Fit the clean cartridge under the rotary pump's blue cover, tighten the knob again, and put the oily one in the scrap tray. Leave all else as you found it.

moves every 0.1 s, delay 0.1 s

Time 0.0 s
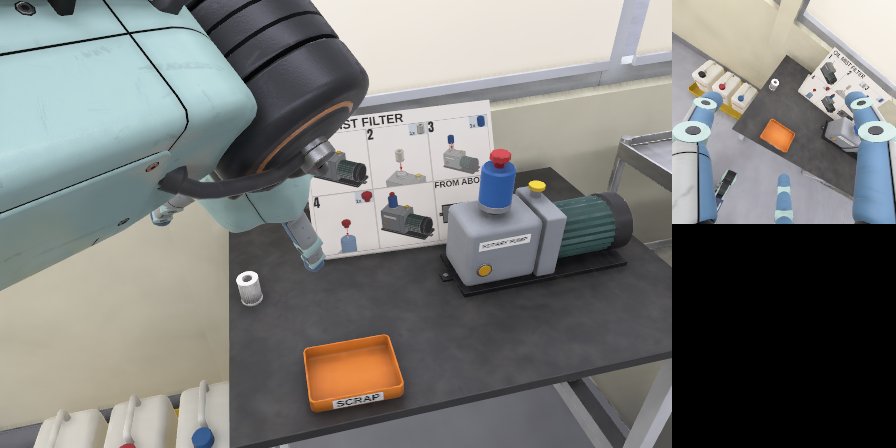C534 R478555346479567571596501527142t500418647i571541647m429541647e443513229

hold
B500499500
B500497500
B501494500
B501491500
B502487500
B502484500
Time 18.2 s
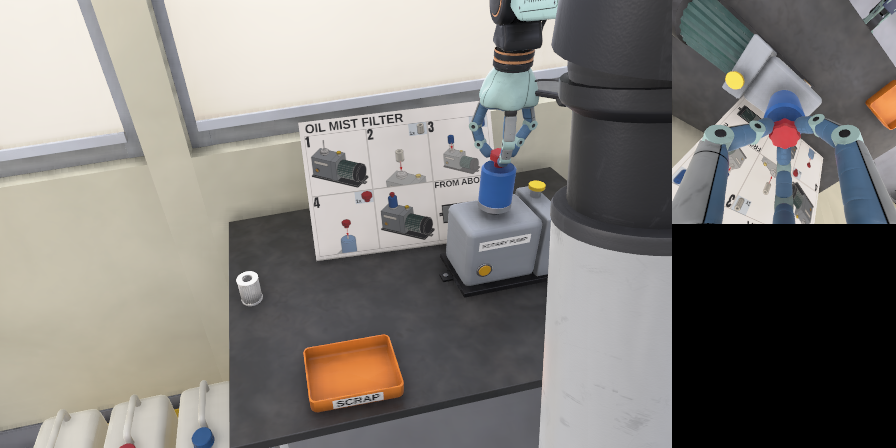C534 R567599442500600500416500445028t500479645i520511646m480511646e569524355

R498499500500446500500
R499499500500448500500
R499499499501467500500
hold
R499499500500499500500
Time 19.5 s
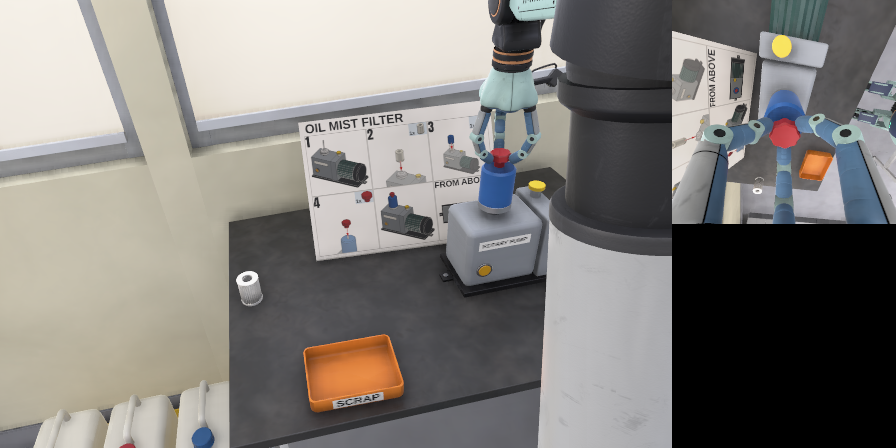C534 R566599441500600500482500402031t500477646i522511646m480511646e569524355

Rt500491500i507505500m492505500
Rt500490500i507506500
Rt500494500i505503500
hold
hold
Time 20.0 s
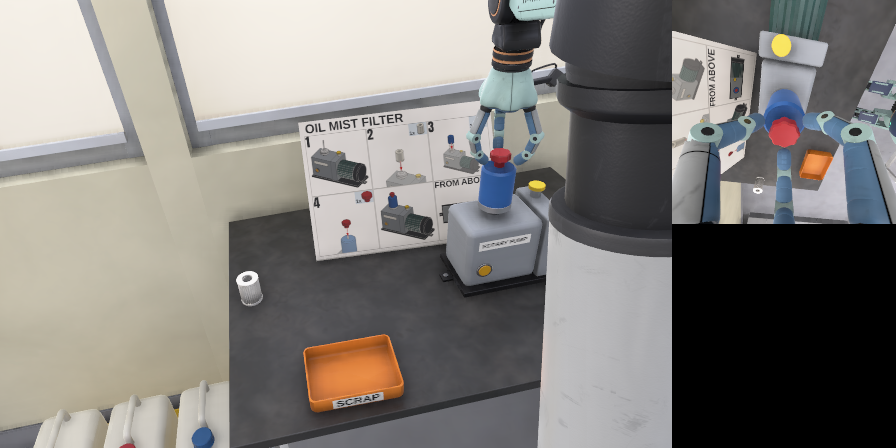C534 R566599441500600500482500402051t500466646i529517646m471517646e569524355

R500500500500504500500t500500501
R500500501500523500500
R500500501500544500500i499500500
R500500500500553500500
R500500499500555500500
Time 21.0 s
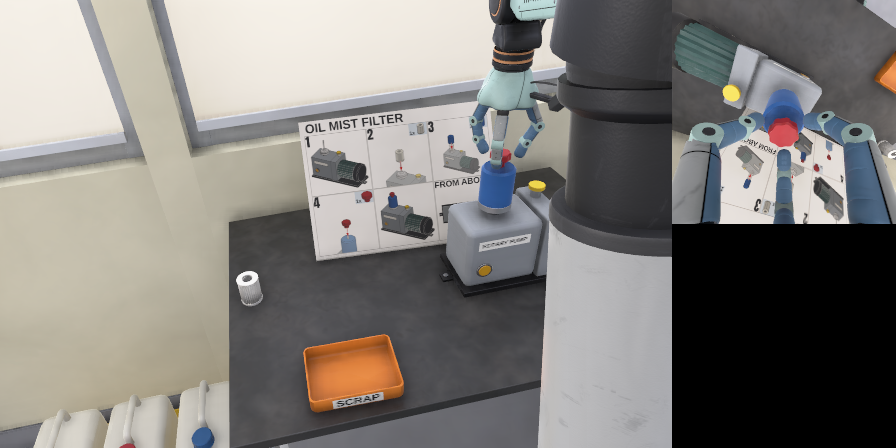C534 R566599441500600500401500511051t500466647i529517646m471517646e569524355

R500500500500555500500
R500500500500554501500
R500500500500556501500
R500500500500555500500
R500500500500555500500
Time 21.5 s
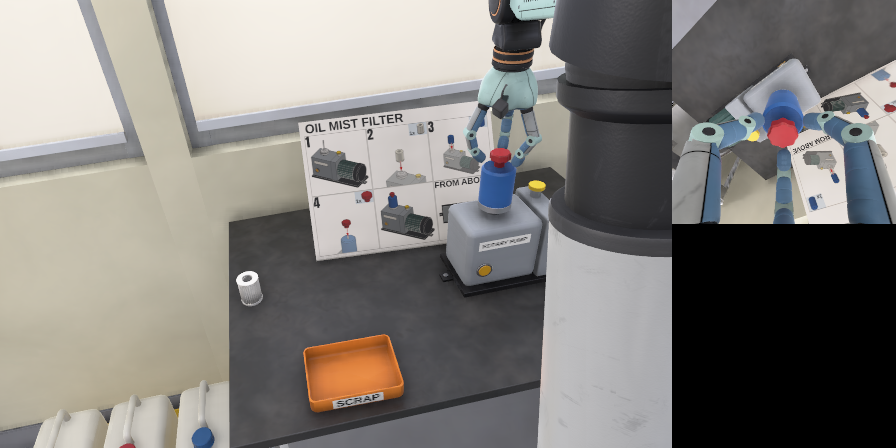C534 R566599441500600500459500591051t500466647i529517646m471517646e569524355

R500500500500556501500
R500500500500555501500
R500500500500555500500
R500500500500556500500
R500500500500556501500
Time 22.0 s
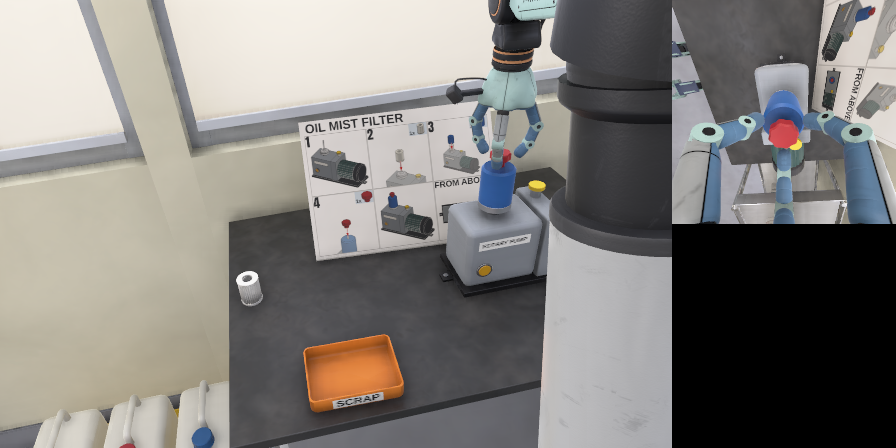C534 R566599441500600500559500581051t500466647i529517646m471517646e569524355

R500500500500555501500
R500500500500555500500
R500500500500555500500
R500500500500555500500
R500500500500551500500
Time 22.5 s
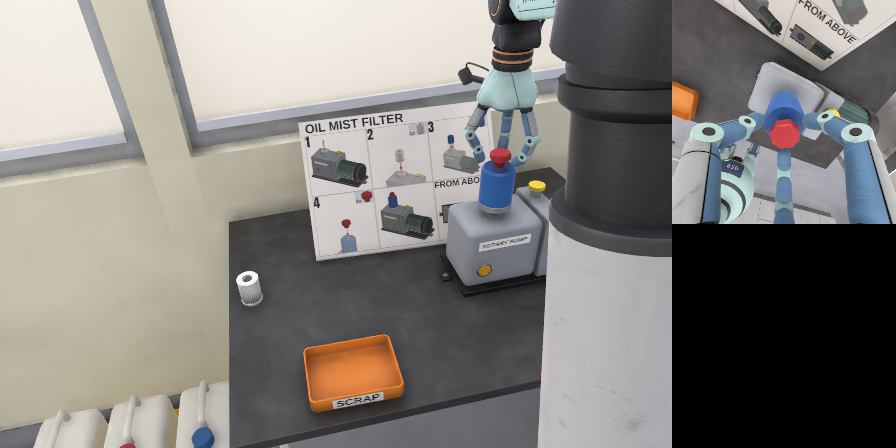C534 R566599441500600500600500500051t500466647i529517646m471517646e569524355

R500500500500532500500
R500500500500512500500
hold
hold
Rt500506500i496498500m504498500
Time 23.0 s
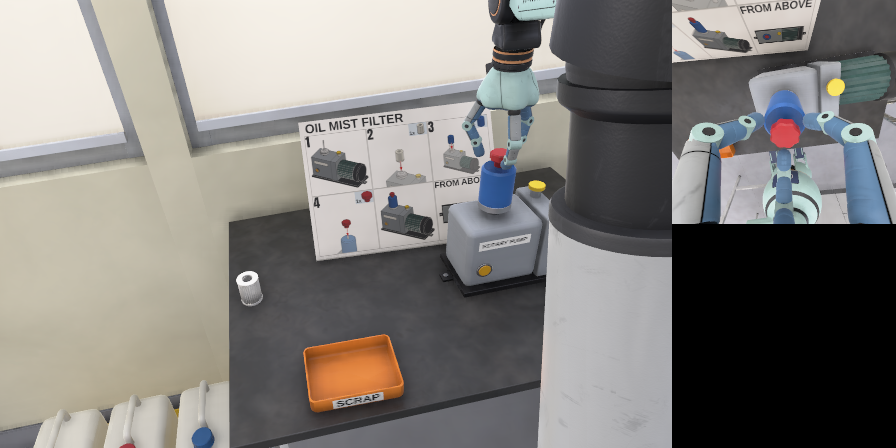C534 R566599441500600500588500452051t500466647i529517646m471517646e569524355

hold
Rt500506500i496498500m504498500
Rt500506500i496498500m504497500
Rt500506500i496498500m504497500
Rt500506500i496498500m504498500
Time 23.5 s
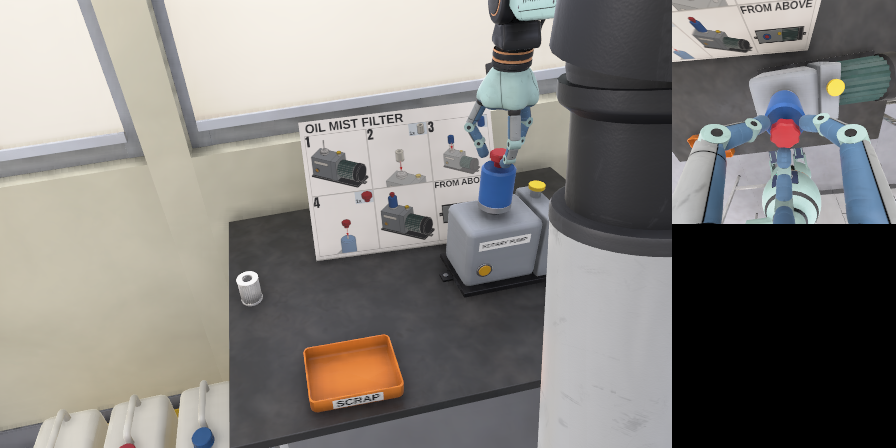C534 R566599441500600500588500452036t500475647i523514646m476514646e569524355

Rt500506500i496497500m504498500
Rt500501499i500499500m504498500
Rt500507497i493495497m507496497
Rt500519490i477487487m522487487
Rt500530483i466480476m533481476
Rt500524488i472484483m527484483
R500499500500496500500i472484483
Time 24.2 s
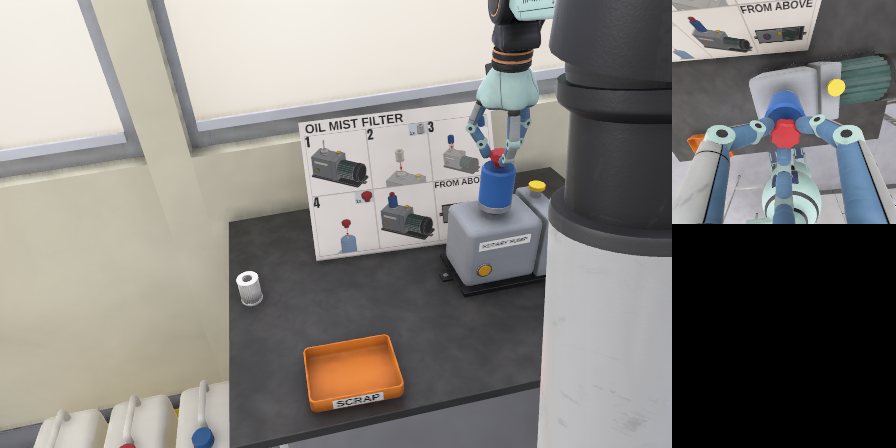C534 R566599441500600500588500452029t500479646i521512646m480512646e569524355

R500499500500477500500t500524488i472483482m527484483
R500499500500456500500t500524487i471482481m528484482
R500499500500446500500t500526485i470481479m531483479
R501499500500444500500t500529483i467479475m534482475
R501499500500445500500t500531481i465477472m537480472
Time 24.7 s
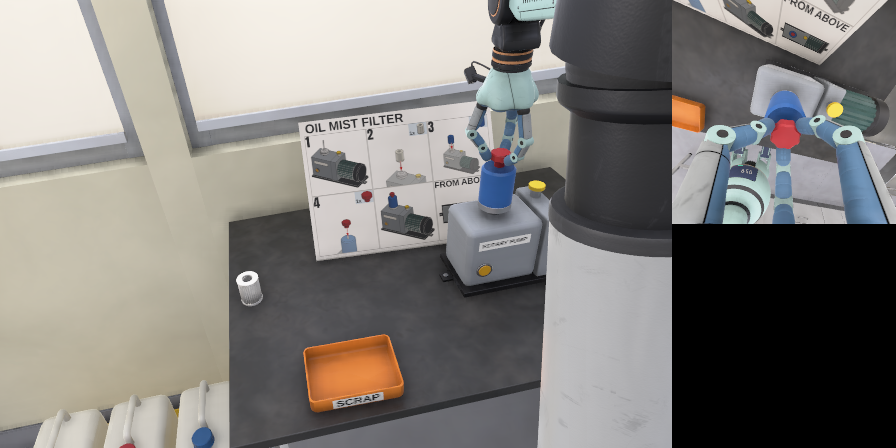C534 R566599441500600500600500506029t500479646i520513646m479511646e569524355

R500499501500444500500m537481472
R500499501500446500500
R500499501501445500500
R500499501501444500500
R500499502500444500500
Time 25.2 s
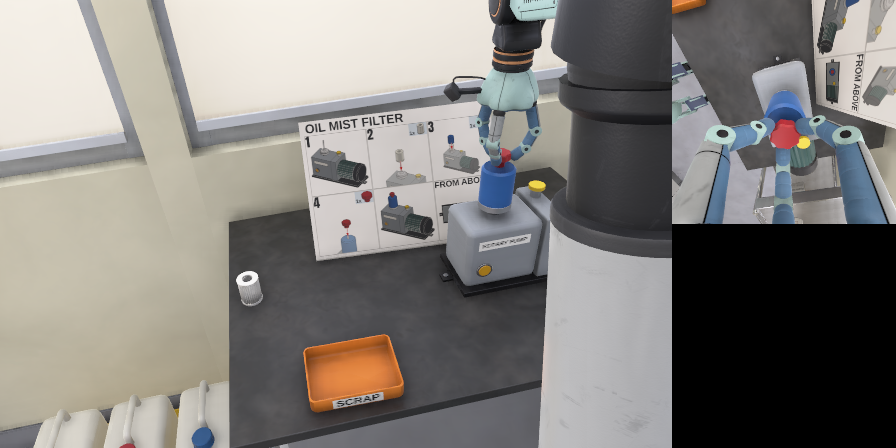C534 R566599441500600500536500593029t500479646i519513646m479511646e569524355

R499499502500444500500
R499499502501445500500
R499499502501445500500
R498499502500444500500
R498499502500445500500
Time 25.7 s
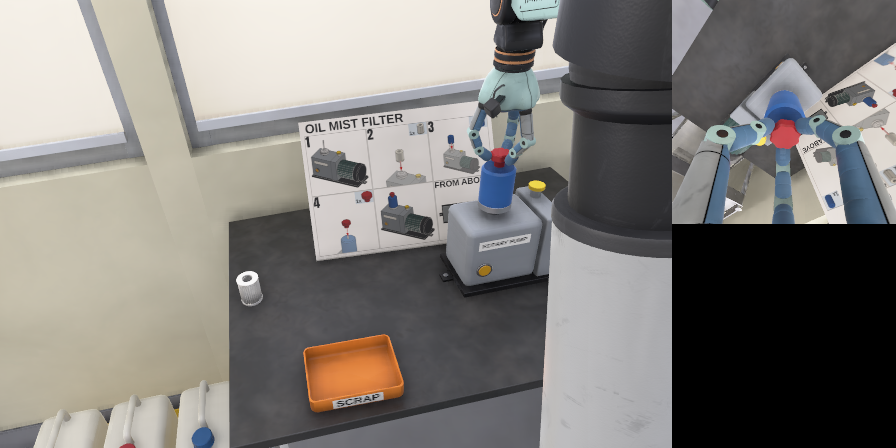C534 R567599441500600500445500584029t500479646i519512646m479510646e569524355

R498499501501445500500
R498499501501445500500
R497499501500445500500
R497499500500445500500m537482472
R497499500500445500500
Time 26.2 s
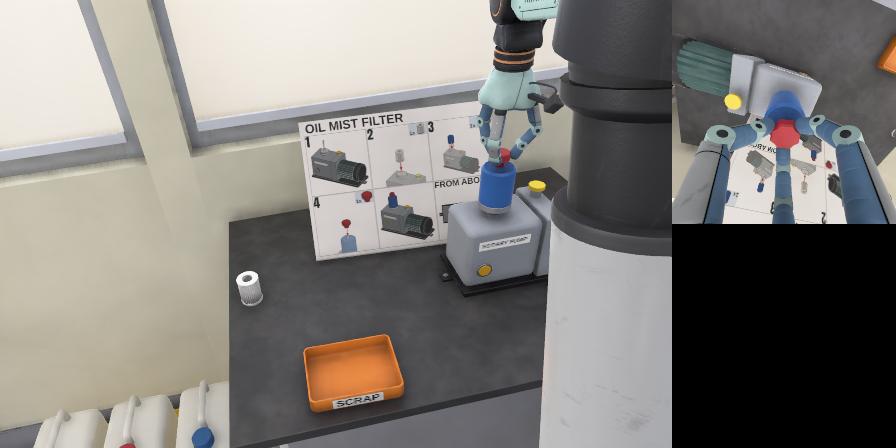C534 R567599441500600500400500495028t500479646i520512646m480510646e569524355

R497499500500446500500
R498499500500444500500
R498499499500445501500
R498499499500449501500
R498499499500467500500
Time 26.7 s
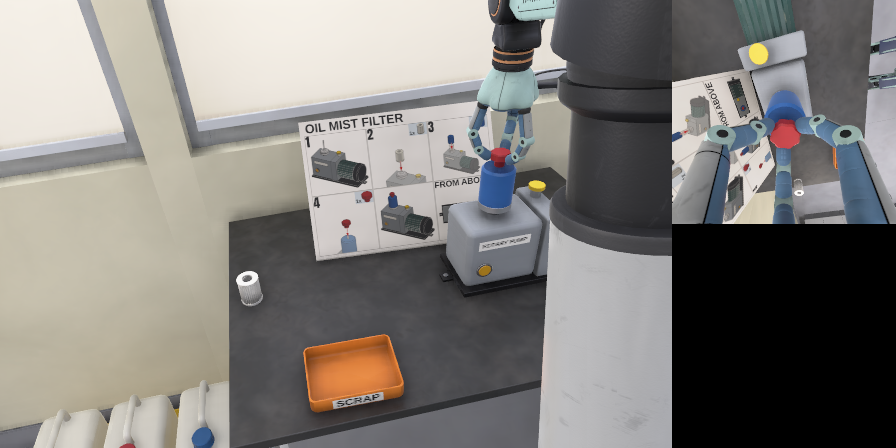C534 R566599442500600500454500411028t500479646i520512646m480511645e569524355

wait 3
Rt500517492i480487489m521490489
Rt500499500i499500500m501500500
Rt500498500i502501500m498501500
R499499499t500496500i503502500m497502500
Rt500490500i507505500m492505500
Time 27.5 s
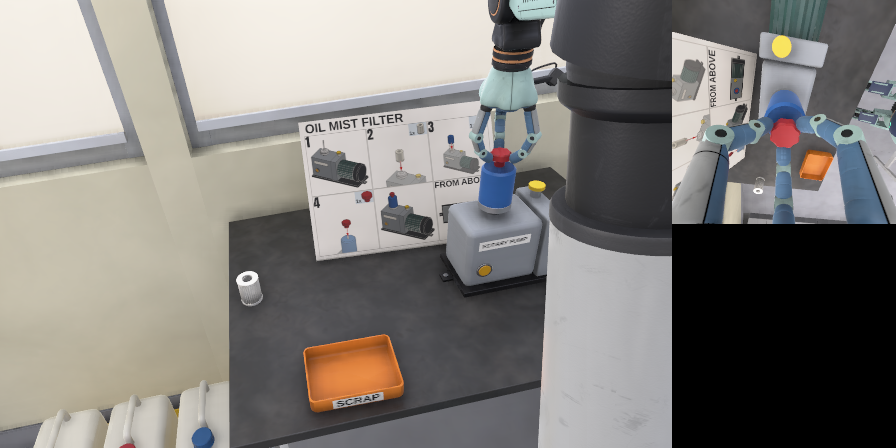C534 R566598442500600500481500402033t500477647i522513646m479511646e569524355

Rt500489499i508505500m492505500
Rt500492500i505503500m495504500
Rt500498500
R500500500500511500500
R500500500500532500500
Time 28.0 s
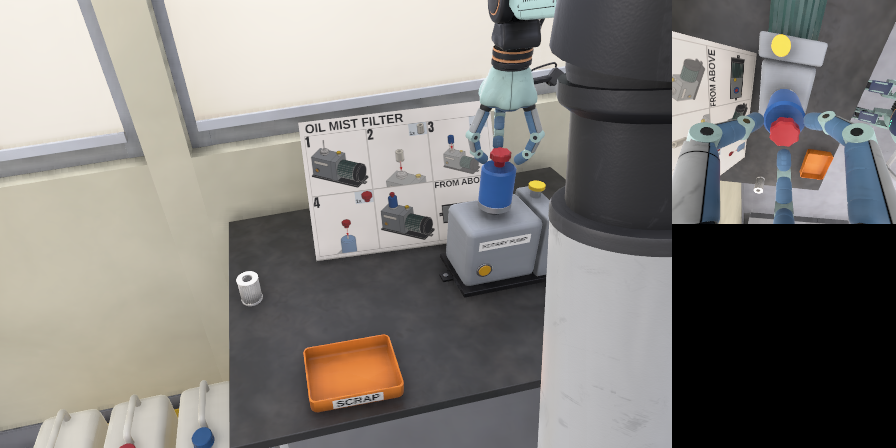C534 R566598441500600500479500402051t500466646i529517646m472517646e569524355

R500500500500547500500
R500500500500551500500
R500500500500552500500
R500500500500552500500
R500500500500551501500
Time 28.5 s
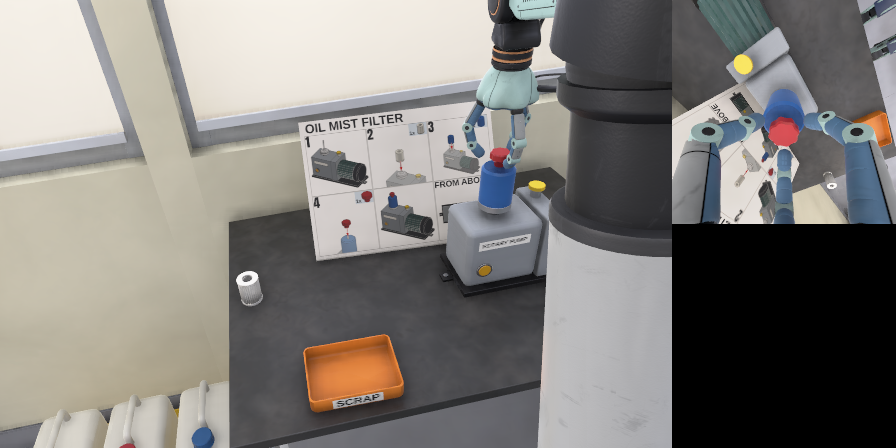C534 R566598441500600500411500454051t500467646i529517646m472517646e569524355

R500500500500552501500
R500500500500551500500
R500500500500551500500
R500500500500551500500
R500500500500552500500
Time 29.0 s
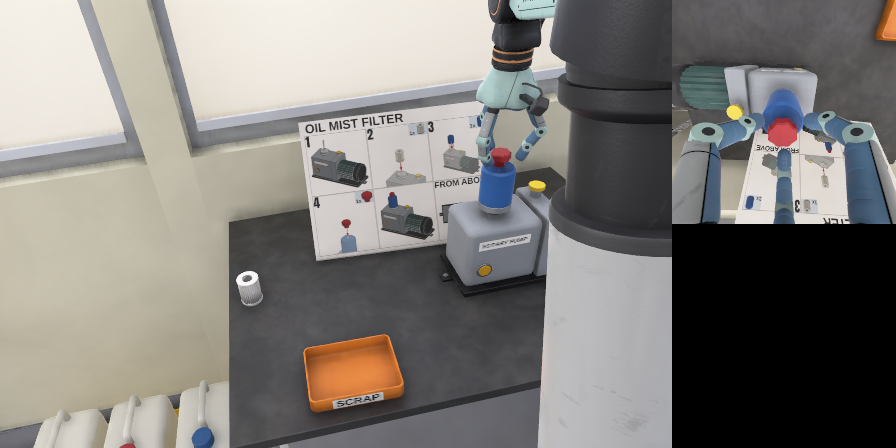C534 R566598441500600500408500539051t500467646i529517646m472517646e569524355

R500500500500551500500
R500500500500552501500
R500500500500552501500
R500500500500551500500
R500500500500552500500
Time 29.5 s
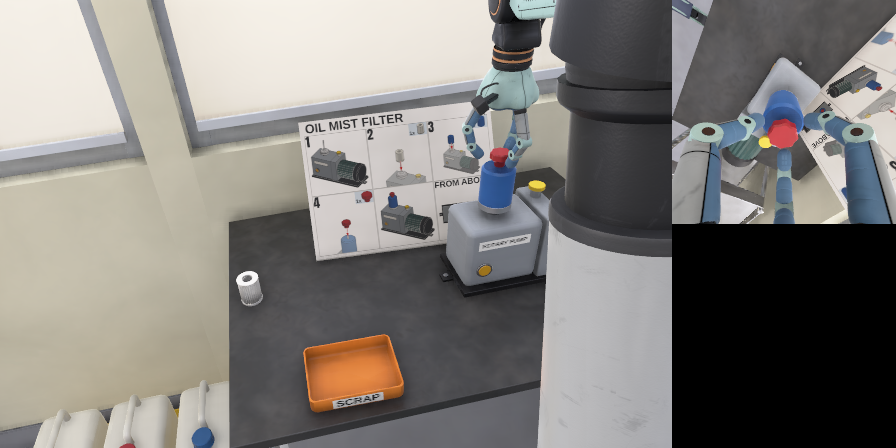C534 R566598441500600500481500598051t500467646i529517646m472517646e569524355

R500500500500551500500
R501500500500551500500
R500500500500552501500
R500500500500552501500
R500500500500551500500
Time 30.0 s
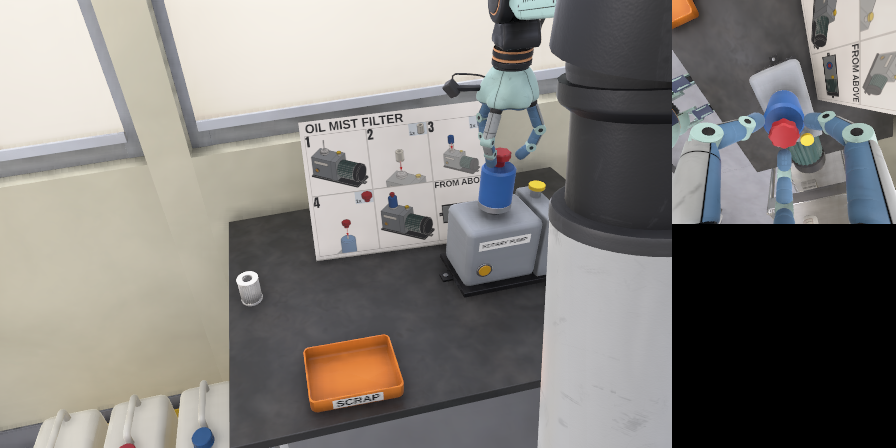C534 R566598441500600500572500570051t500467646i529517646m472517646e569524355

R500500500500552500500
R500500500500551500500
R500500500500540500500
R500500500500519500500
hold
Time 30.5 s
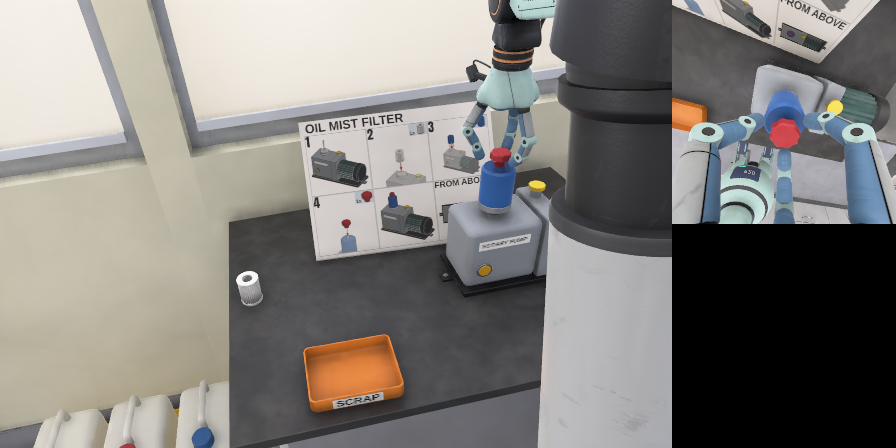C534 R566598441500600500599500486051t500467646i529517646m472517646e569524355

hold
R500500500500500500500t500505500i496498500m503498500
hold
Ri496498500
Rt500505500i497498500m503498500
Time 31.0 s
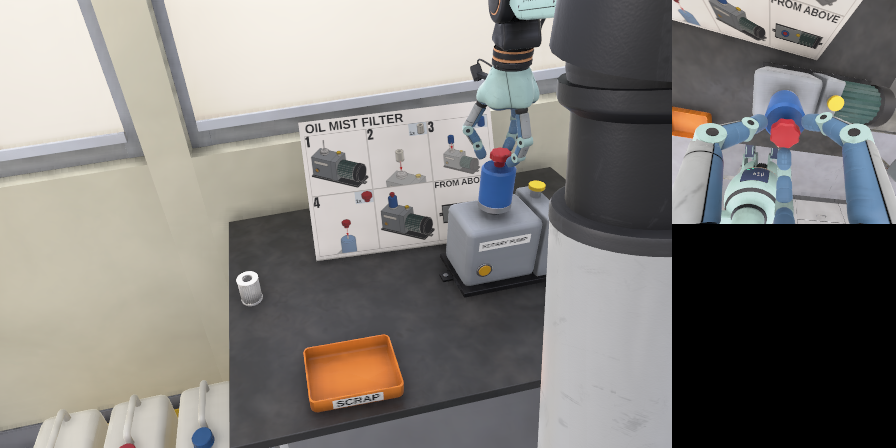C534 R566598441500600500598500482044t500471646i526516646m474516646e569524355

Ri497498500
Rt500504500i497498500m503498500
Rt500505500i497498500
Ri497498500m503498500
Rt500505500i497498500
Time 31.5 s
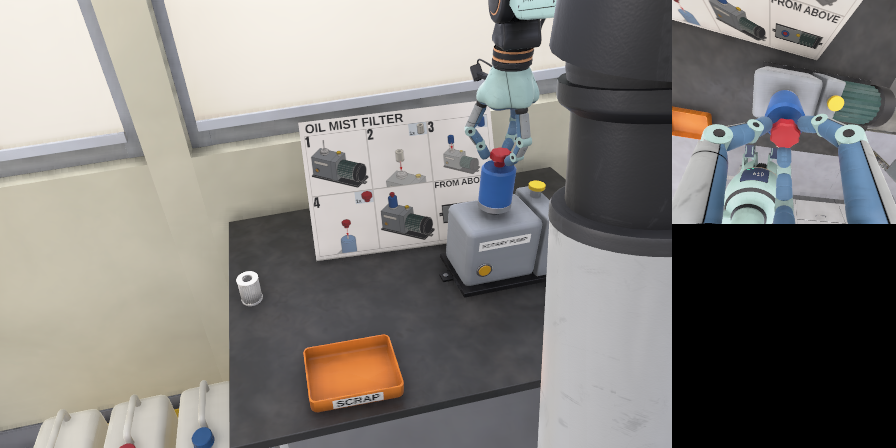C534 R566598441500600500598500482034t500477647i522513646m477513646e569524355

Rt500499500i501500500m503498501
Rt500507498i492495497m506496498
Rt500519490i477487487m521487488
Rt500529483i466480476m532481477
Rt500523488i473484483m526485484
R500499500500496500500i473484483m526485483
R501499500500477500500t500523488i472483482m527485483
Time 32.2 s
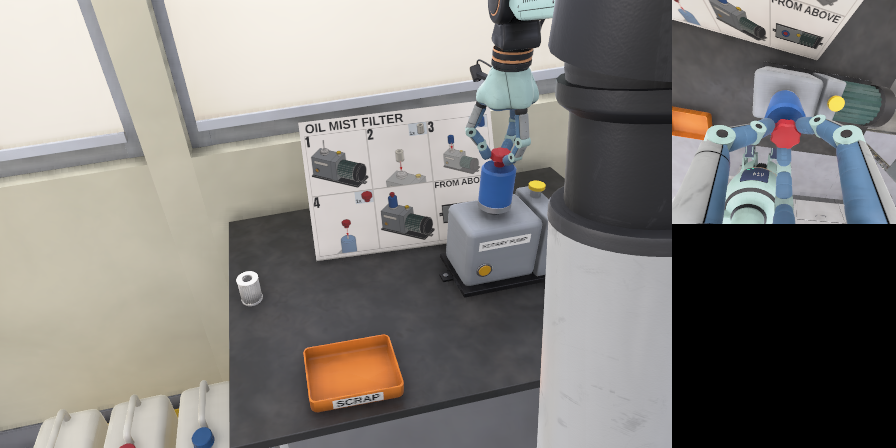C534 R566599441500600500599500485029t500479646i520513646m480512646e569524355

R501499500500456500500m528484482
R500499500501447500500t500525486i470481480m530484480
R500499500501445500500t500528483i467479475m533482476
R500499501500445500500t500530482i465478473m536481473
R500499501500445499500
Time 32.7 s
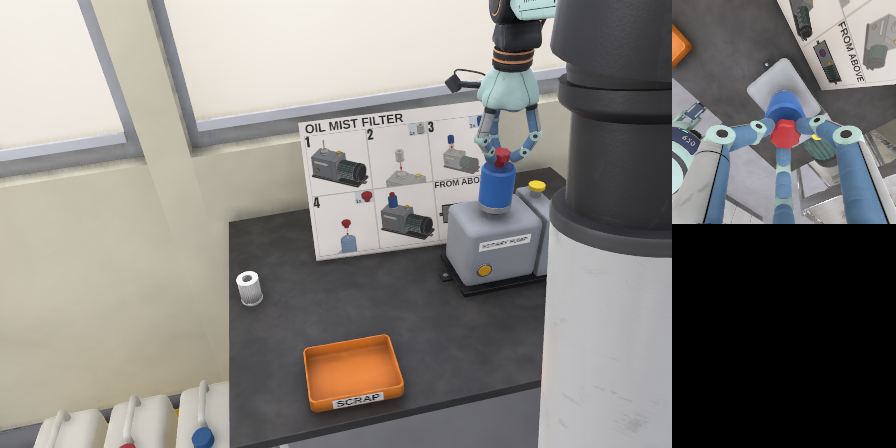C534 R566599441500600500571500571029t500480646i519513645m479511645e569524355

R500499501500444499500
R500499501500445500500
R500499502500444500500
R500499502500445500500
R499499502500444500500
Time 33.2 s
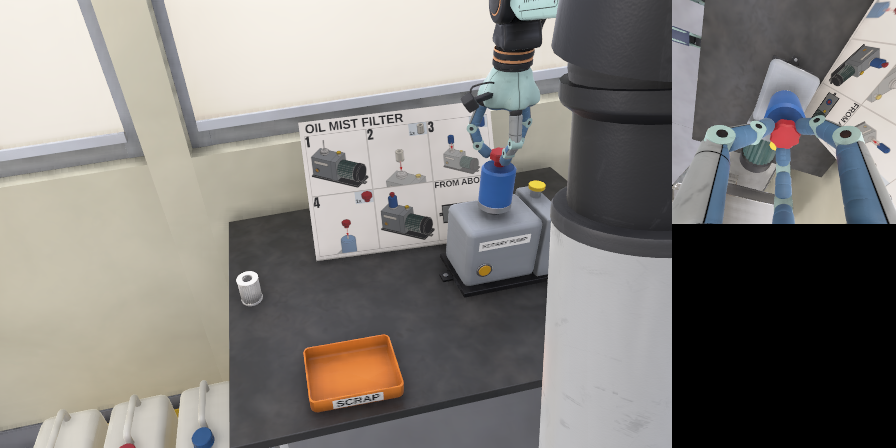C534 R566598441500600500484501599029t500479646i519512645m479511645e569524355

R499499502501444500500i466477473m537482473
R499499502501445500500
R498499501500445500500
R498499501500445500500
R498499501500444500500
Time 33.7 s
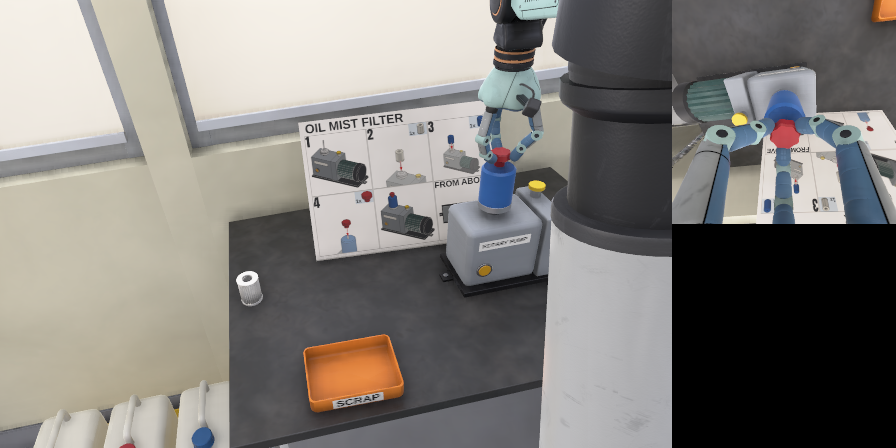C534 R567598441500600500406501535029t500479646i520512645m480511645e569524355

R497499501500445500500
R497499500500445500500
R498499500500444500500
R498498500500444500500
R498498499500445501500
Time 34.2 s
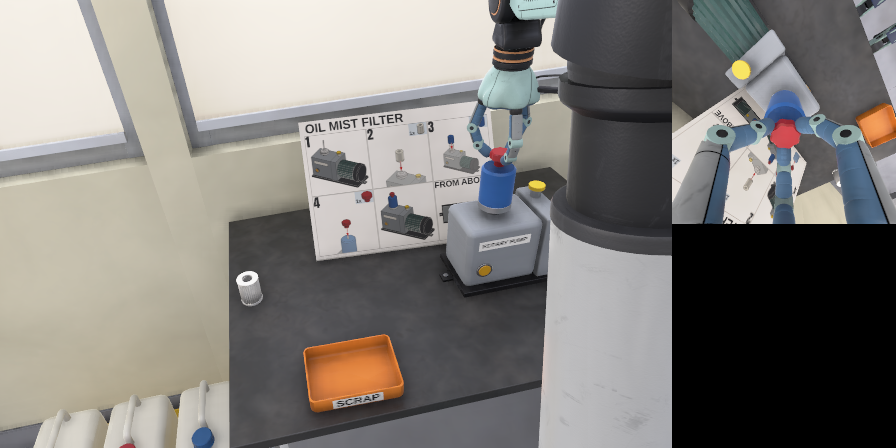C534 R567598442501600500423500437028t500479646i520511646m480511645e569524355

R498499499500448501500
R499498499500462500500
R499497499500480500500
R499497499500491500500
hold
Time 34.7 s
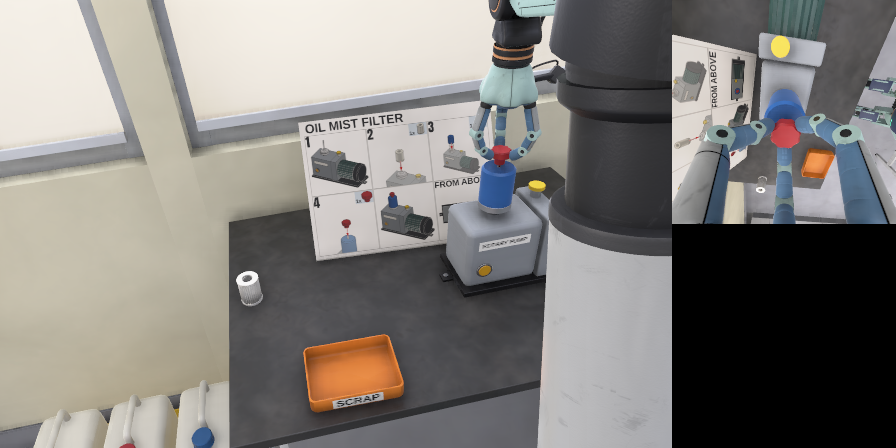C534 R566597442500600500481500402028t500479646i521511646m481512645e569524355

hold
hold
R499495499
R500489498
R501485492500504500500
R502485484500508500500
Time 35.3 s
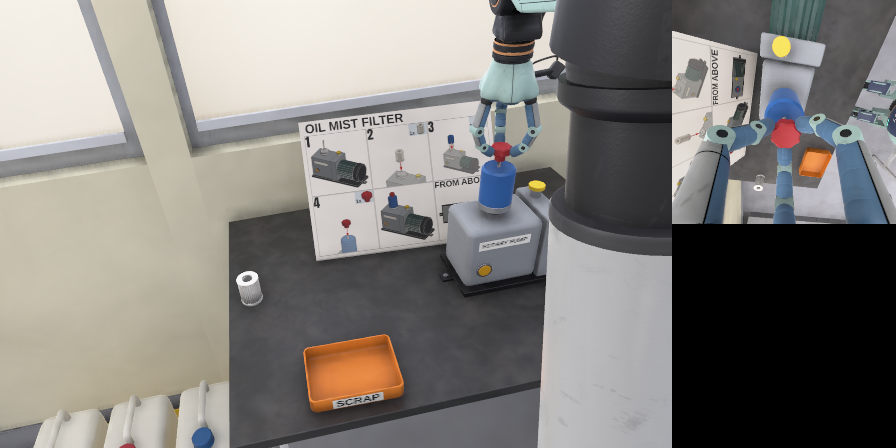C534 R566594441500600500481500402028t500479646i521511646m481512645e569523353

R504491470500511500500
R506501459500513500500
R507511455500515500500
R506519456499517500500
R505527462499518500500i464479473m534480474
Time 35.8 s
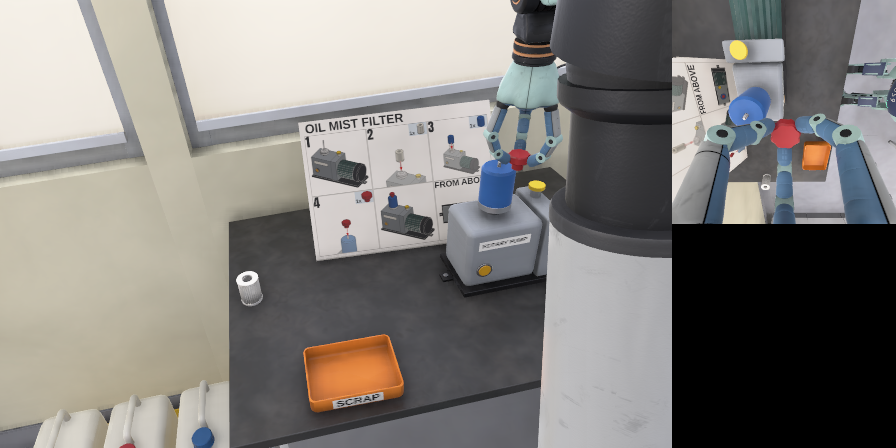C534 R570594422500600501458501409028t500479646i521511646m481512645e570512334

R504533468499517500500
R503539474499517500500
R503544478500517500500
R503546483500516500500
R502548487500516500500
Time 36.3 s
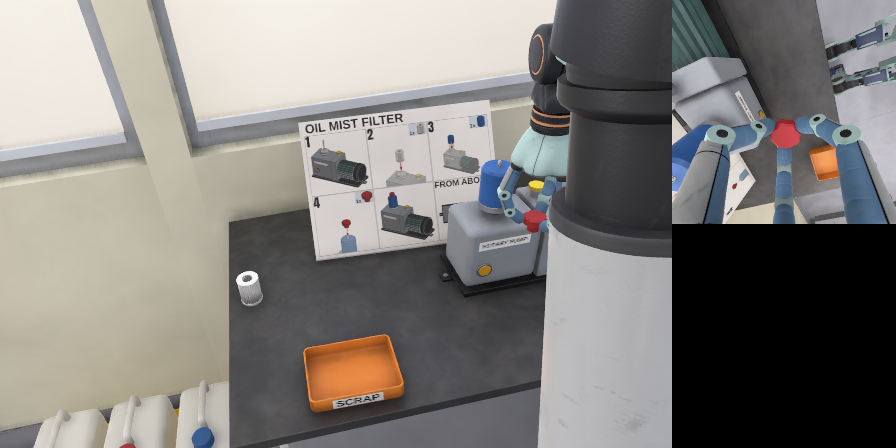C534 R572612407500600500433500426028t500479646i520512646m481512645e570510329

R501549491500516500500
R501550493500515500500
R501550496500514500500
R500549497500513500500
R500542499500508500500
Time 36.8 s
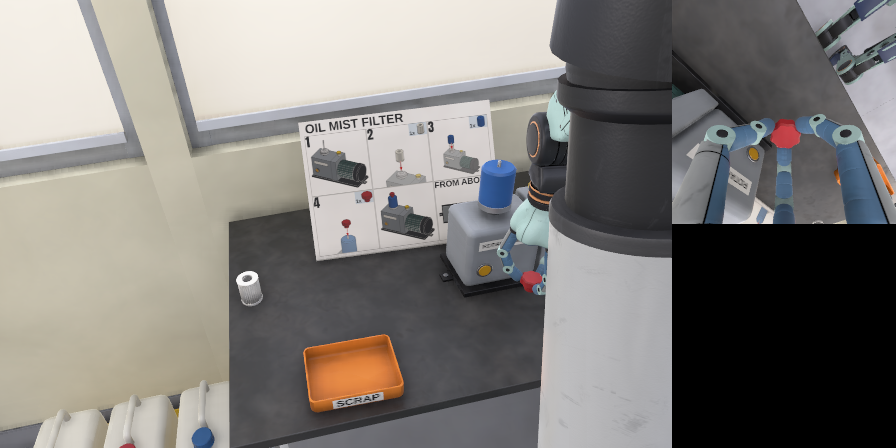C534 R573640402500600500414500448028t500479646i520512646m481512645e570515341

R500536500500504500500
R500528500
R500519500
R500512499
R500508499
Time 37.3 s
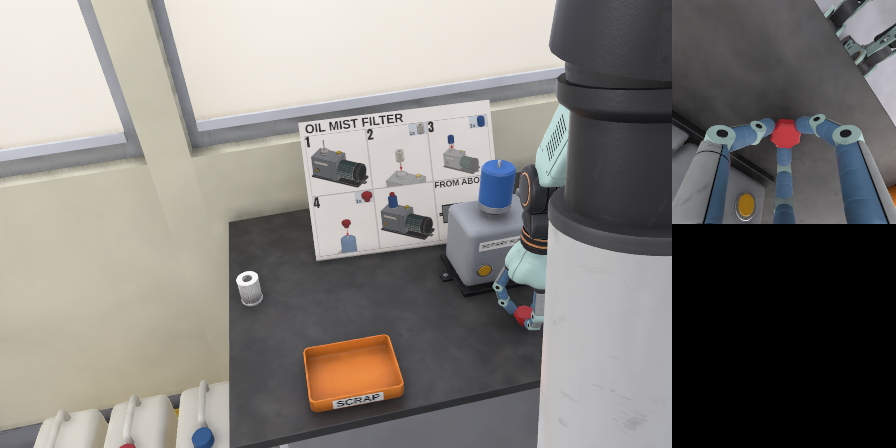C534 R573658402500600499410500456028t500479646i520512646m481512645e570523354

R500504500
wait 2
Rt500516492i480488489m520489489
Rt500499500i499500500m501500500
R500501500t500498500i501501500m498501500
Rt500496500i503502500m497502500
Rt500489500i508505500m491505500
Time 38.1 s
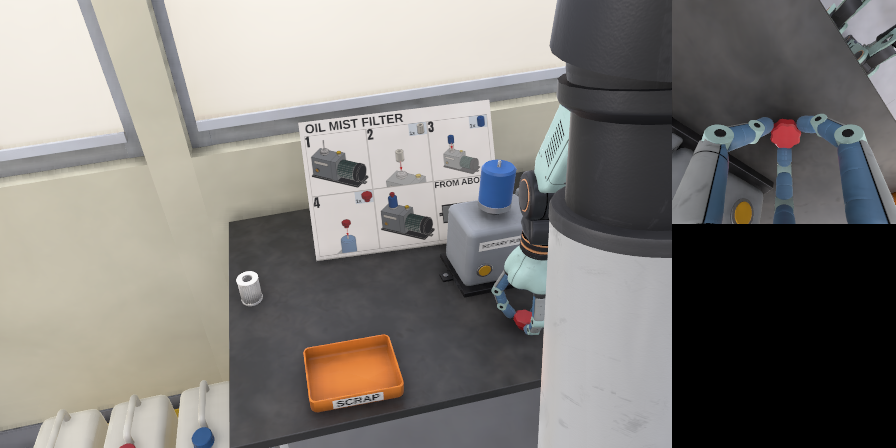C534 R573660402500600499410500456034t500477646i523513646m478513646e570524354

Rt500474500i521512500m478512500
Rt500474500i521512500m478512500
Rt500483500i515508500m485508500
hold
Ri502501500
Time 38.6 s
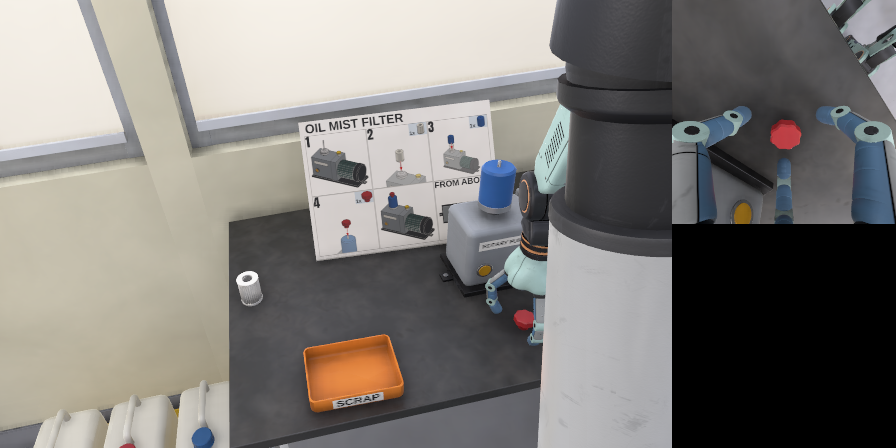C534 R573660402500600499410500456084t500450646i543525646m457525646e570524355

hold
R500499500
hold
R500499500
R500496500
R500491500
R500481500501501500500
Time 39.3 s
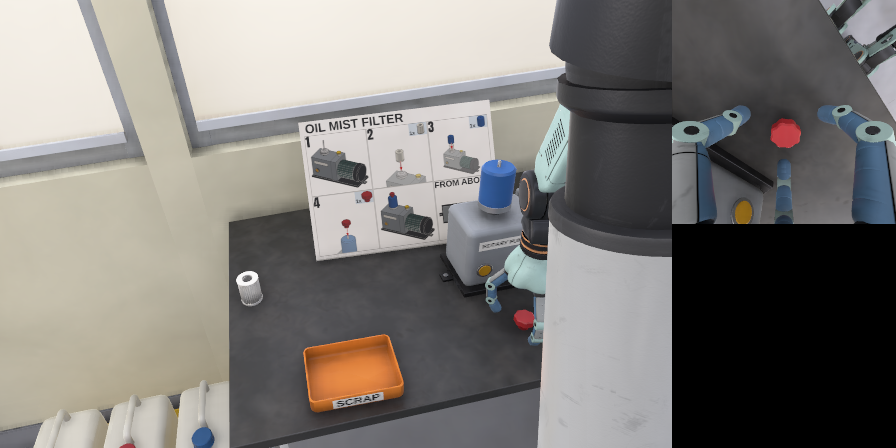C534 R573658402500600499410500456085t500449646i544525646m456525646e570523353

R500469500502504500500
R500459500503508500500
R500452501504512500500
R499447504504514501500
R499446506505515502500
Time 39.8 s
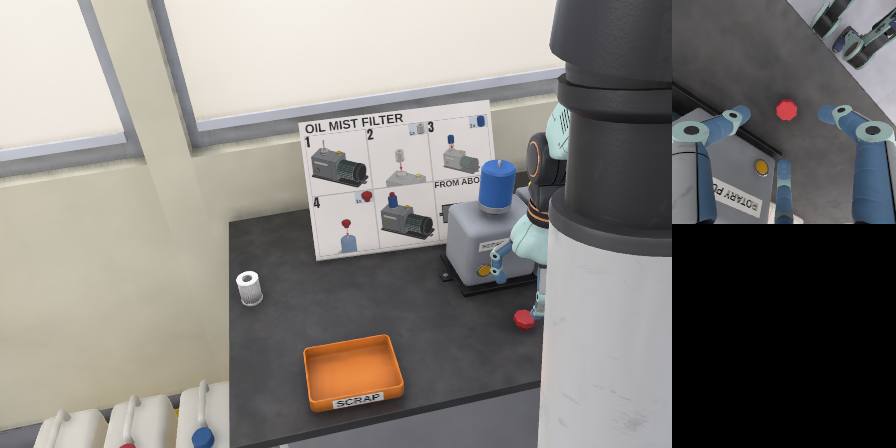C534 R573640402500600504406502467085t500449646i544525646m456525646e570514339

R499446510505516502500
R498447513505517502500
R497450517506517502500
R497454521506517503500
R496459527506517504500
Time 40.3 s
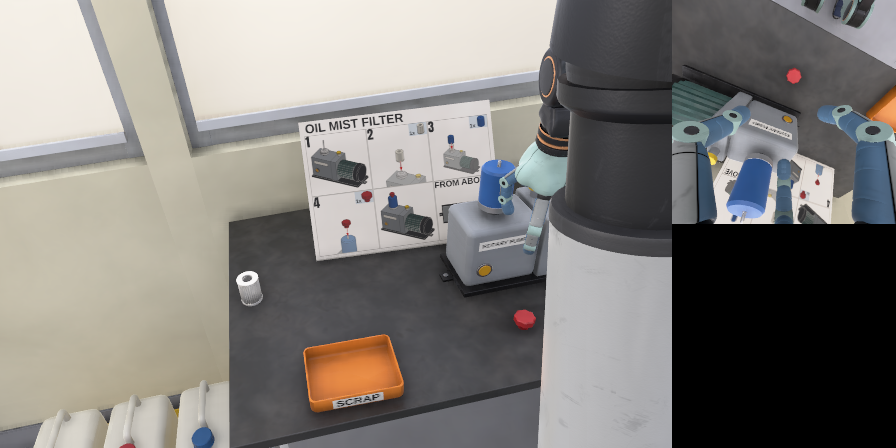C534 R572611409500599515400500497085t500449646i544525646m456525646e570508322

R496464532506517504500
R495470539506517504500
R494480545506516504500
R493490547506515504500
R494502540505512504500
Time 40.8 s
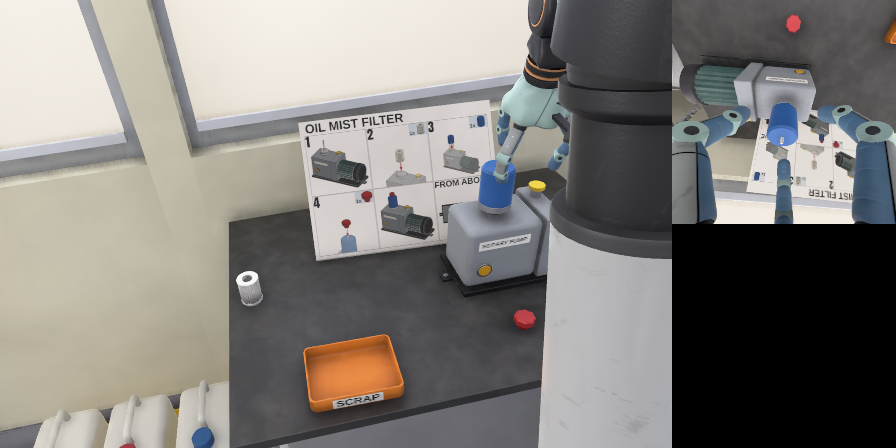C534 R568593428499597526405491529085t500449646i544525646m456525646e570509328

R496509528504509504500
R498512514503506502500
R499510504502503501500
hold
hold
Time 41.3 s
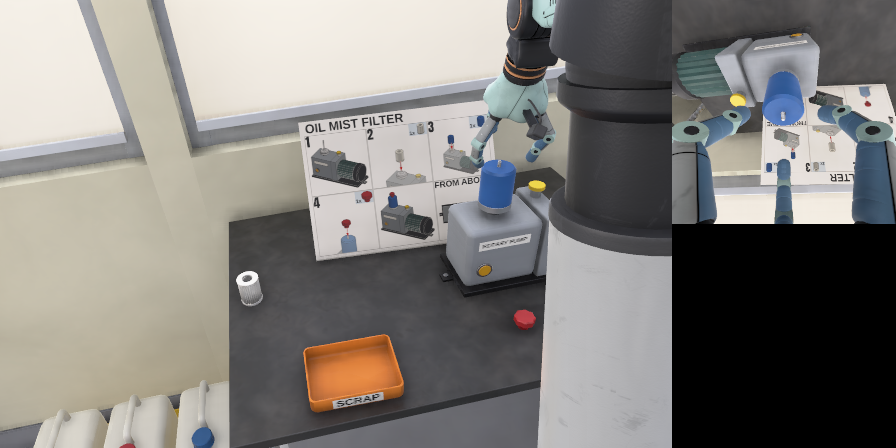C534 R566596441498595532411484542085t500449646i544525646m456525646e569513337

hold
R500504500t500505500i495498500m505497500
R500508500
R500515500t500505500i495497500
R500520500t500505500i496497500m504498500
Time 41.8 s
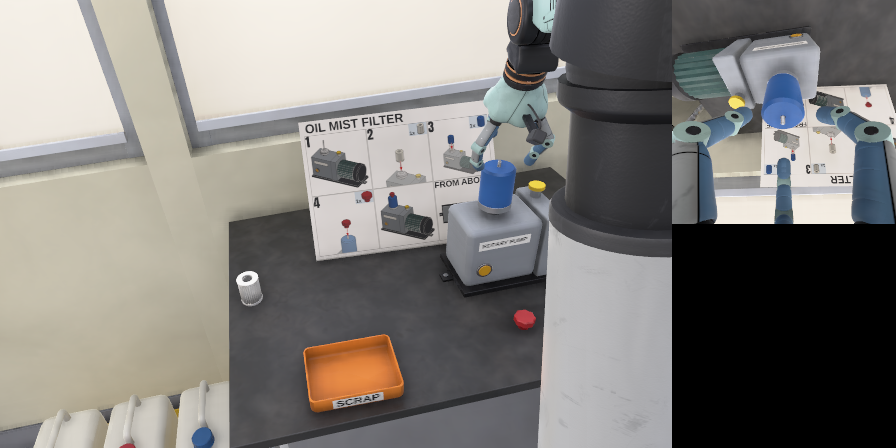C534 R566599441498595532411484542077t500453646i541524646m460523646e569513338

R500523500t500505500i496497500m504498500
R500523500t500505500i496498500m504498500
R500517500t500505500i496498500m504498500
R500509500t500505500i496498500m504498500
Rt500505500i496498500m504498500
